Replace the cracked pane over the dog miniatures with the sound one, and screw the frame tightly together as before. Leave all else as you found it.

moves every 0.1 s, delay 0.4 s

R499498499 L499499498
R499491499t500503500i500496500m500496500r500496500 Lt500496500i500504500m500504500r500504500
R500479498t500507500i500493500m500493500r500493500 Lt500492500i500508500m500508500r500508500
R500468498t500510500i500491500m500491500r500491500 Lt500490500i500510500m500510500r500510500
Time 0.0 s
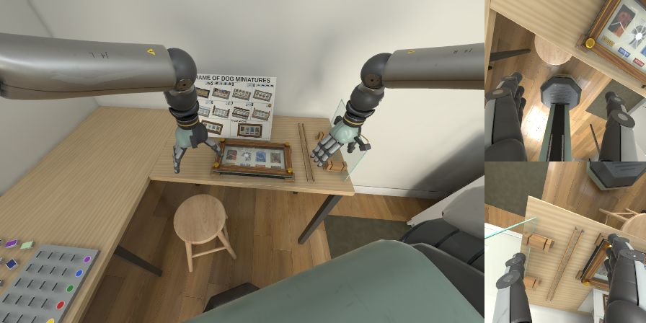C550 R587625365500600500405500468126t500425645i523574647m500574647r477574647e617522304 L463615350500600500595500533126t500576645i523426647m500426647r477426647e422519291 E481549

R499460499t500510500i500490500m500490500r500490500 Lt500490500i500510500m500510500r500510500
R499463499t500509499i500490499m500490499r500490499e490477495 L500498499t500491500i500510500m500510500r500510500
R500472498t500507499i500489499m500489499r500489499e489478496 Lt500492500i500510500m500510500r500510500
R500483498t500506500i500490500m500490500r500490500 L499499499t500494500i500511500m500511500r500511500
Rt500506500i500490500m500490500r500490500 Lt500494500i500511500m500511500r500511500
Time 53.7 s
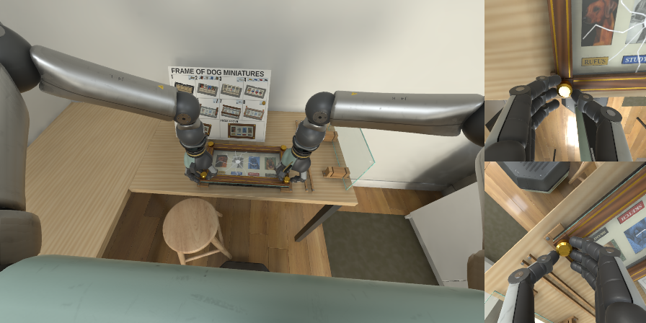C555 R545648337497600502420497560016t500481645i523516647m500515647r477515646e607550304 L463648337497600500598503483021t500518645i523484646m500480647r477484646e409533317 E504554

R495499499501446500500t500504499r500499500e489487506 L503499501500446500500t500496499i500502500m500505499e499510501
R495498497501447500500t500505498i500496499m500497499e490488505 L502499502500446500500t500495498i500503499m500506498r500502499
R495499496500447501500t500506498i500495499m500496499r500498500e490491505 L502499502500447500500t500494497m500506498r500502499
R496499496500446501500t500505498m500497499r500499500e488489505 L501499502500447500500t500493497i500504499m500507498r500502499
R497499495501447500500t500506498m500497499 L501499502500447500500t500492497r500502499
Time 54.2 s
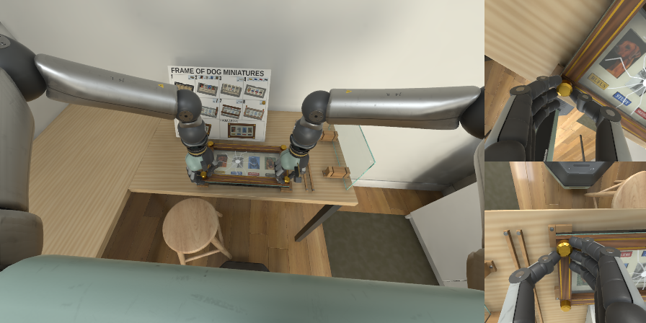C555 R542647338497600499401497489013t500484644i523515646m500514646r477512645e604547305 L464647337497600498584503555017t500517644i523486646m500482647r477485646e407537317 E504554

R498499494501447500500i500495498m500496498r500499499 L500499502500446500500t500496499i500502500m500505499r500500501
R499499494501446501500t500505498m500497499 L499499502500446500500t500495498i500502499r500500501
R500499494501447501500t500506498m500496499 L499499502500447500500t500496498r500499500e495508498
R501499494501447500500i500495498 L498499501499447500500t500494498m500505498r500500499
R501499494501447500500t500508497i500493498m500494498r500499500e490486502 L498499501499447500500t500493497i500503499r500501499
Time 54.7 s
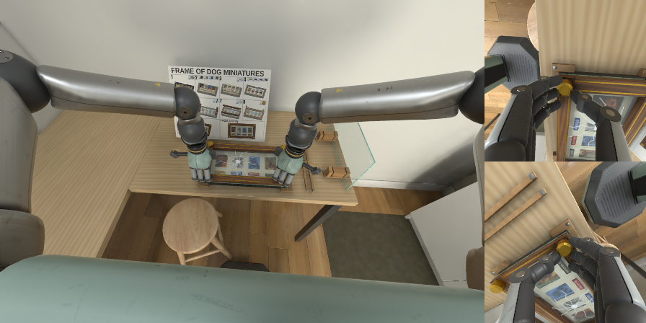C555 R540647336499600497466497406012t500484644i523514646m500514646r477511645e598539308 L465648339501600497487503599016t500516644i523486646m500483647r477488645e404544316 E504554

R502499495501447501500e490486501 L498499500500447500500t500491497m500506498
R503499495501447501500e494490500 L498499499500447500500i500503499r500501500
R504499496501446501500t500506498e501499499 L498499499500446500500i500504499r500502500
R505499497501447501500t500507498r500499500e501499499 L498499498500447500500e499500498
R505499498501447501500i500492497e505502498 L498499497500447500500e500495501
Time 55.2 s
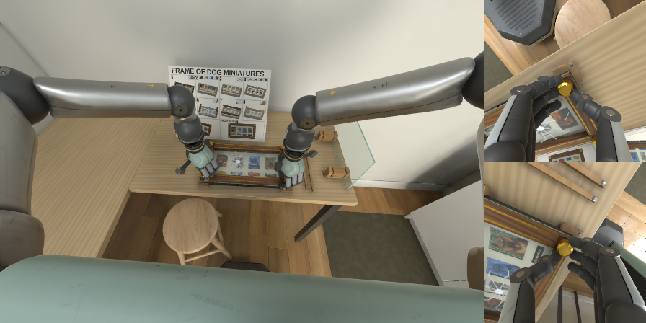C555 R541648334502600498554497416011t500485643i523514646m500514646r477510644e594534308 L464648341503600498414504551015t500517644i523487646m500483646r477488645e400549315 E504554

R505499499501447501500t500506498e505502498 L499499497500447500500
R505499500501446501500t500505498e507505498 L500499497499446500500e500502500
R504499501501447501500t500504499i500493498m500495499r500501501e505502498 L500499496500447500500e503496502
R503499502501447501500t500503499 L501499496500447500500e504498502
R503499503501446501500i500494498m500495499 L502498496500447500500e502503503
